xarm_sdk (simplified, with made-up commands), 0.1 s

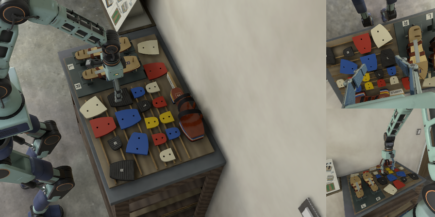R 447 -63 164, -1 0 -100, 0 100 0, 99. Base. Camera 191 -1049 1612, 24 48 -84, 93 -37 5
arm.set_servo_cartesian([447.0, -62.5, 164.0, 179.8, -0.4, -180.0])
arm.set_gripper_position(610)
base.move(0.0, 0.0, 0.0)

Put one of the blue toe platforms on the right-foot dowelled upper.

arm.set_servo_cartesian([452.5, -94.6, 120.0, 179.8, -0.4, -180.5])
base.move(-0.1, 0.3, 0.0)
